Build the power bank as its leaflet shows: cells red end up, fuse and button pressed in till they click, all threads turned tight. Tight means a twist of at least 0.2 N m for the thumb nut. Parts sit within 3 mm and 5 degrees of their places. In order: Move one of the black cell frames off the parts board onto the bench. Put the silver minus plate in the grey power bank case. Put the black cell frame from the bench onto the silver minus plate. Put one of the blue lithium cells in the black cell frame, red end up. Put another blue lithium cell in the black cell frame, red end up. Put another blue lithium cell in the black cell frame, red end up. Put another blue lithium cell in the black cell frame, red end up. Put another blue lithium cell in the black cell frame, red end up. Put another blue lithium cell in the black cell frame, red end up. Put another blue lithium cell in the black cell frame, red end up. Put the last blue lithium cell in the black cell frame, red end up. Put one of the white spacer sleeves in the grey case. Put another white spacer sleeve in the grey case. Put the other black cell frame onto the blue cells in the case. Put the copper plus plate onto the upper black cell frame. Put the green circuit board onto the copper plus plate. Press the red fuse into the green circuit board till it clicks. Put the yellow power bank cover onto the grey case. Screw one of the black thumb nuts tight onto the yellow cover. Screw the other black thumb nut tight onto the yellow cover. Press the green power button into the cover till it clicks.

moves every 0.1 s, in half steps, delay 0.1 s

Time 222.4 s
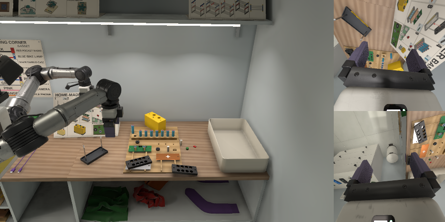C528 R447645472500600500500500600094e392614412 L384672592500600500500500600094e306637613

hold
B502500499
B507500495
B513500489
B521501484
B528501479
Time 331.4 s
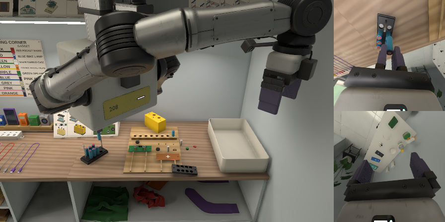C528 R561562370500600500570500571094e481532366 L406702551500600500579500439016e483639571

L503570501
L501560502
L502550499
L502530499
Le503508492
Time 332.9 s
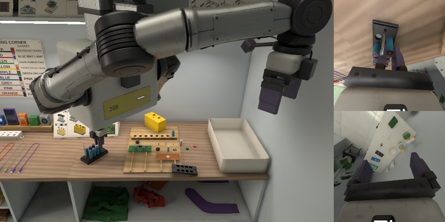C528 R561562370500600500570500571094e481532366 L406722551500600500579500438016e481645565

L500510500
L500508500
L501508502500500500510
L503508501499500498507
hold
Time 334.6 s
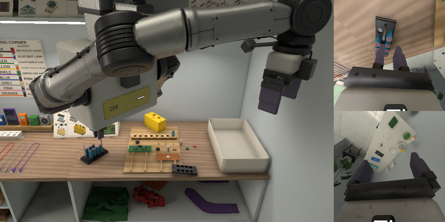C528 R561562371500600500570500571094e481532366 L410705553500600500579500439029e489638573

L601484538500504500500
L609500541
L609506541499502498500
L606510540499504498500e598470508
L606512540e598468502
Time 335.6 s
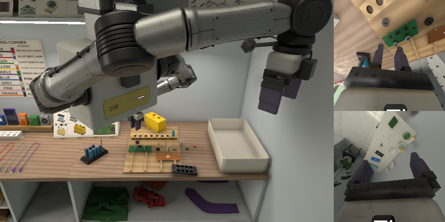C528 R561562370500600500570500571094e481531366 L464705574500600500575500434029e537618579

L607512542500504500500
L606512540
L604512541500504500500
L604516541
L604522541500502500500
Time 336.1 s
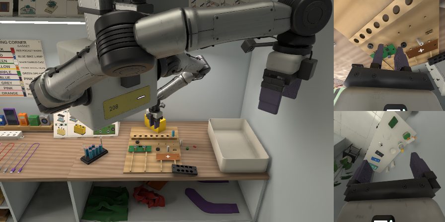C528 R561562370500600500570500571094e481531366 L492709584500600500573500432029e551605576

L601528538500502500500
L592530536500504500500
L573526528
L550518519
L523510511
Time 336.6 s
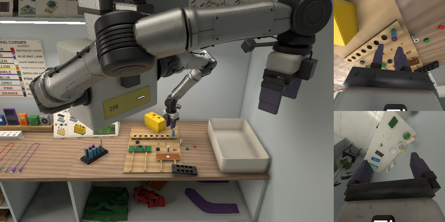C528 R561562370500600500570500571094e481531366 L515716593500600500572500431029e556601574

hold
L500500500
hold
L500502500
L499514498
L499528498
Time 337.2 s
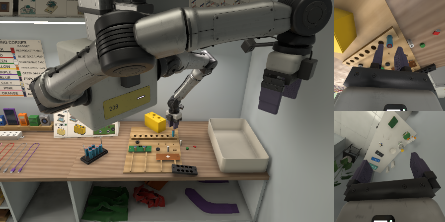C528 R561562370500600500570500571094e481531366 L517717594500600500572500431029e555602574

L499532498
L500526500
L500518500
L500510500e502512495
hold
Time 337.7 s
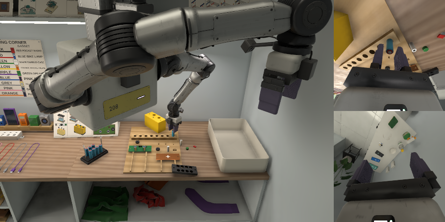C528 R561562370500600500570500571094e481532366 L517723594500600500572500431029e553607574

hold
hold
L501500502500500500471
hold
L500500500
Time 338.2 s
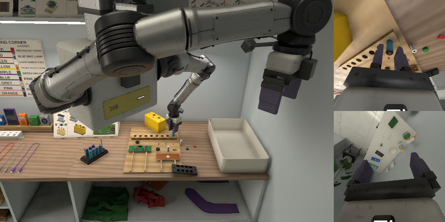C528 R561562370500600500570500571094e481532366 L517724594500600500572500431029e554607573

hold
hold
hold
hold
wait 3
L500472500
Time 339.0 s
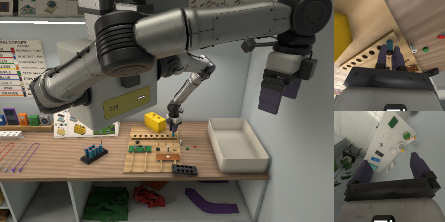C528 R561562370500600500570500571094e481532366 L517723594500600500572500431016e554607573

L495444498
L477426494
L449428483
L421440473500498500500
L403456469
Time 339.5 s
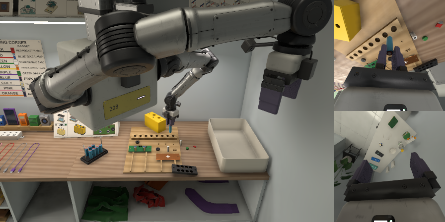C528 R561562370500600500570500571094e481532366 L507707591500600500572500431016e557598574

L393470467500496500500
L392476465
L392480465
L392482465498498501500
L390482464498496501500
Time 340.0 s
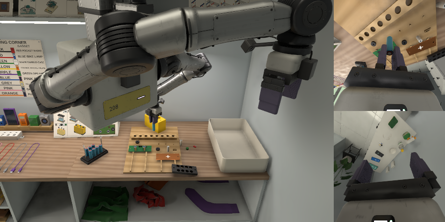C528 R561562370500600500570500571094e481532366 L479700582500600500574500433016e546608578

L391482466500496500500
L391482466e429556510
L392484465500498500500
L391484463500496500500
L391482466
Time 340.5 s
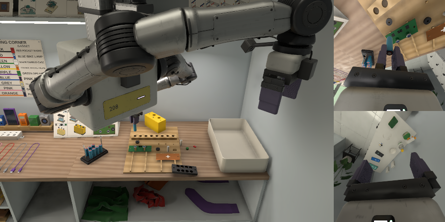C528 R561562370500600500570500571094e481532366 L451696573500600500576500435016e527621581

L392482465500498500500
L394482464500496500500
L392484465e400534493
L391488466e398532485
L390494464500498500500e395528480
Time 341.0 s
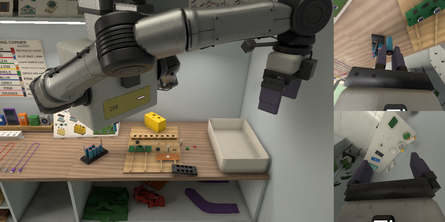C528 R561562370500600500570500571094e481532366 L422692564500600500577500437016e501630580

L392504465500496500500
L403524469
L421544473501498502500
L455564483
L484576495
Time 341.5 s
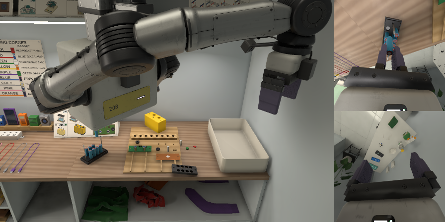C528 R561562370500600500570500571094e481532366 L400700556500600500579500439016e478636572

L501576502
L503570501
L500560500e494526476
L501550502
L502530499
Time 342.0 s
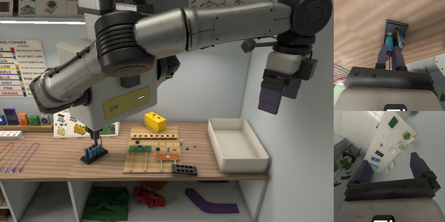C528 R561562370500600500570500571094e481532366 L399717556500600500579500439016e476643566

L501510502
hold
hold
hold
L500504500
L501508502
